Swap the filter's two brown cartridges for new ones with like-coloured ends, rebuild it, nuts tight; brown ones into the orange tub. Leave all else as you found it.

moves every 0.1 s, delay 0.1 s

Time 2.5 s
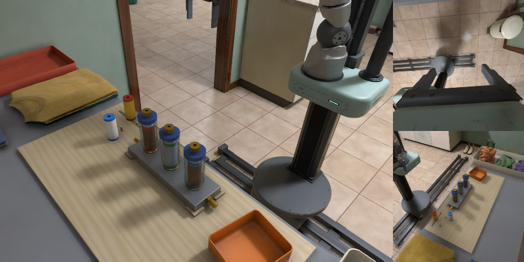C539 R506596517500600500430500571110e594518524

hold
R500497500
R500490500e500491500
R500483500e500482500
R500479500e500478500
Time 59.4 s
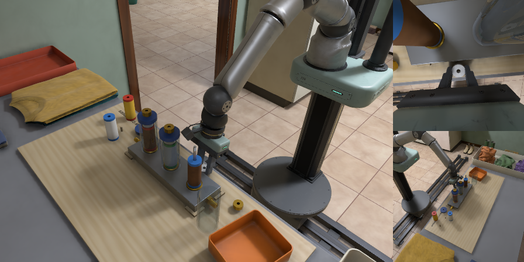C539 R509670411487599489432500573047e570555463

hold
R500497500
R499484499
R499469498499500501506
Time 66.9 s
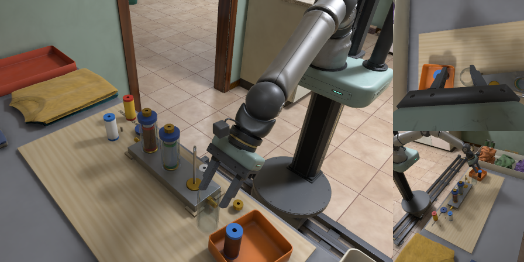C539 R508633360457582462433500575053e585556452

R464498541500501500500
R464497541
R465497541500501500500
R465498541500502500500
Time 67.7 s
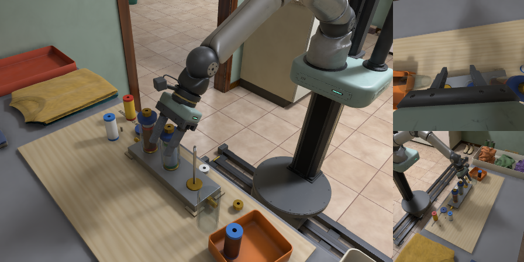C539 R476631396456582463436500577053e565549472

R465497541500501500500e481503521
R464498541
R464498541500501500500
R464498541500502500500
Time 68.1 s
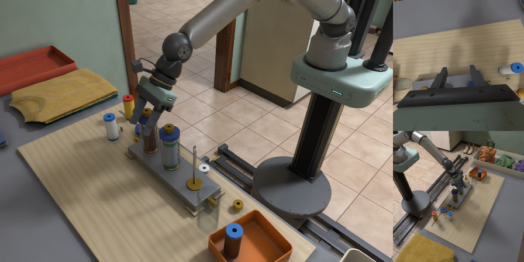C539 R460630414455582464437500577053e556551483

R465498541
R464501542500501500500
R464503541500501500500
R467509538
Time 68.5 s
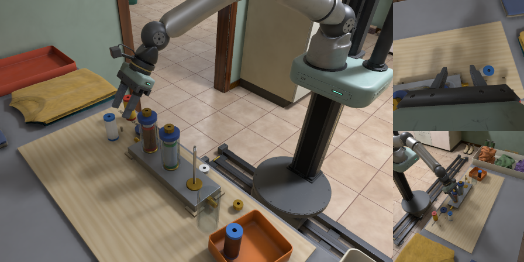C539 R444630433455582465438500579053e547558492

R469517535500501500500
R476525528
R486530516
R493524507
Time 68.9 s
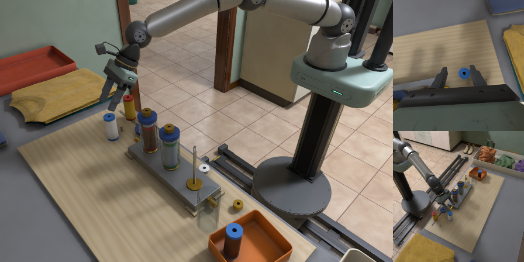C539 R432639446455582465439500579053e540571498

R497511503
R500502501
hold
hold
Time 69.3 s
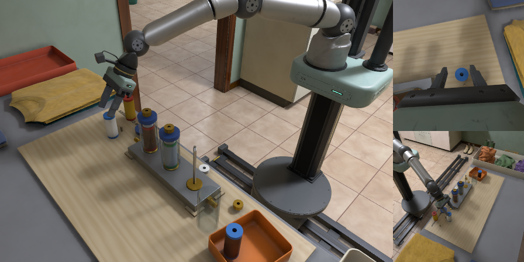C539 R431643447455582465439500579053e540573498

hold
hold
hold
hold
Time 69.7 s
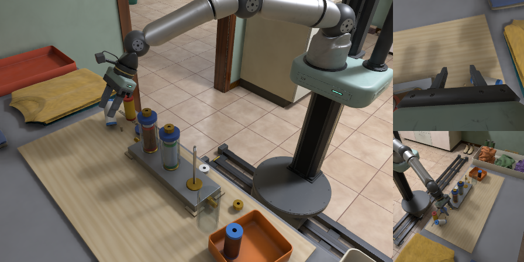C539 R431643447455582465439500579053e540573498

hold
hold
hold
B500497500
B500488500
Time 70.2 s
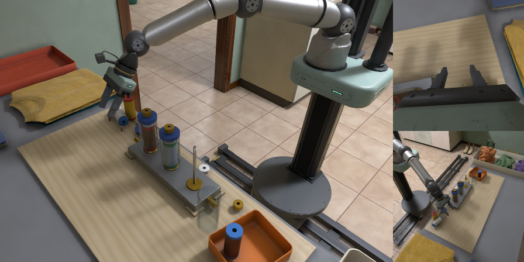C539 R431643447455582465439500579053e540573499

B500476500
B499464499
B499454499
B500446500
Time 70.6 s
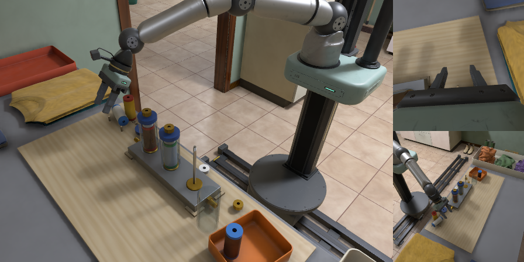C539 R423643456454582465439500579053e530573509

B500440500
B499437499
B499436499
B500437499
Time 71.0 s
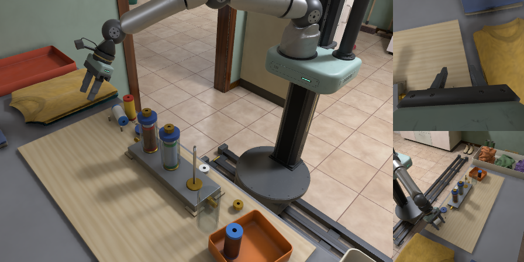C539 R404643476454582465439500580053e511573529

B500440499
B499446499
B499454500
B500463500
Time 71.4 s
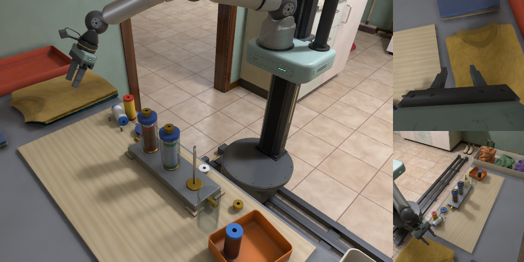C539 R386643495454582465440500580053e494573547

B500474500
B500486500
hold
hold
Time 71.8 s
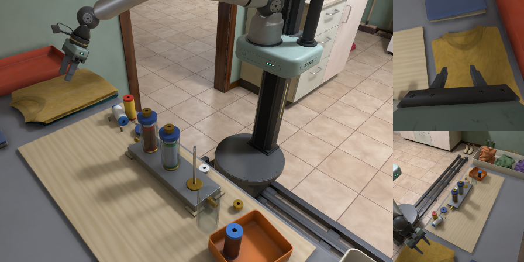C539 R379643502454582465439500580053e489573552

hold
hold
hold
R503500499498502497495
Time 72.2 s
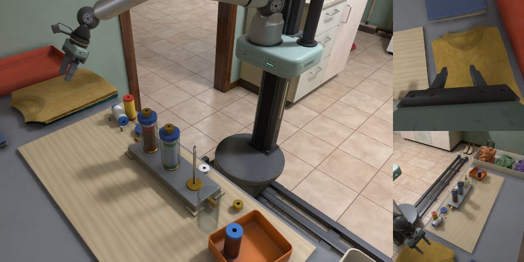C539 R380643501455582465440501580050e489573552

R506501498496504495500
R508502497494507492500
R510502496492509489500
R511503496492510488500
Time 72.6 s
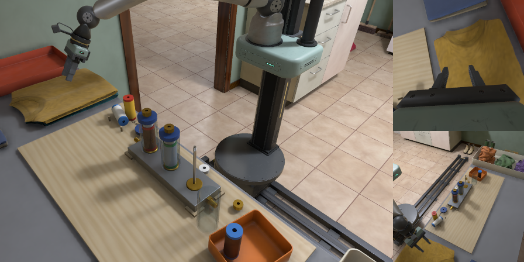C539 R383644500461584462449514585048e489573553

R512503496492510487500
R514503495492510487500
R515504495492510487500
R515504495493510487500
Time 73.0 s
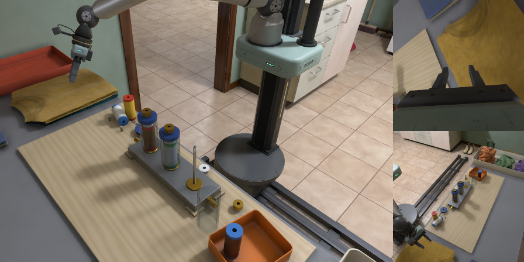C539 R389645498471586457467533588048e488573553

R515504495494510487500
R515503495494510487500
R515502495494510487500
R515503495494510487500
